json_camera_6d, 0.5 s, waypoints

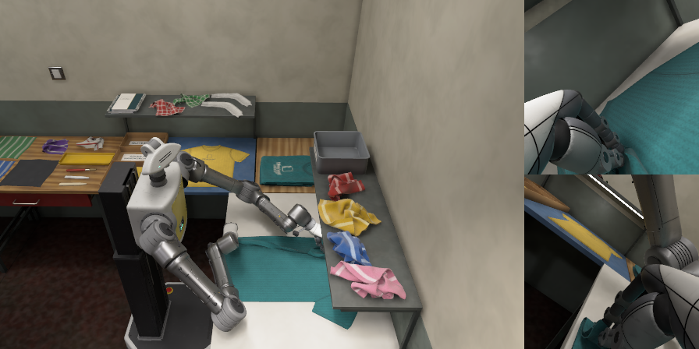R -160 311 1981, 0 51 86, 2 -86 51, 0, tips 17 41 135, 23 56 136, 5 54 136, -11 52 132. L 302 362 1900, 20 82 53, -92 -4 40, 0, tips 18 -46 135, 24 -58 136, 6 -54 134, -11 -52 132. Base. Camera 1485, 0 -80 -61
{"right": {"position": [-0.160, 0.311, 1.981], "rotation": [-1.000, -0.012, 0.011, 0.015, -0.859, 0.511], "gripper": 0.000, "thumb": [0.017, 0.041, 0.135], "index": [0.023, 0.056, 0.136], "middle": [0.005, 0.054, 0.136], "ring": [-0.011, 0.052, 0.132]}, "left": {"position": [0.302, 0.362, 1.900], "rotation": [-0.346, 0.569, -0.746, -0.917, -0.035, 0.398], "gripper": 0.000, "thumb": [0.018, -0.046, 0.135], "index": [0.024, -0.058, 0.136], "middle": [0.006, -0.054, 0.134], "ring": [-0.011, -0.052, 0.132]}, "base": [0.000, 0.000, 0.000]}

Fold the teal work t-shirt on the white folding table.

{"right": {"position": [-0.161, 0.323, 1.979], "rotation": [-1.000, -0.010, 0.005, 0.011, -0.840, 0.542], "gripper": 0.000, "thumb": [0.021, 0.074, 0.119], "index": [0.021, 0.037, 0.127], "middle": [0.006, 0.042, 0.130], "ring": [-0.011, 0.052, 0.132]}, "left": {"position": [0.301, 0.380, 1.899], "rotation": [-0.346, 0.567, -0.748, -0.929, -0.099, 0.355], "gripper": 0.000, "thumb": [0.022, -0.079, 0.118], "index": [0.021, -0.036, 0.126], "middle": [0.006, -0.046, 0.130], "ring": [-0.011, -0.052, 0.132]}, "base": [0.000, 0.000, 0.000]}
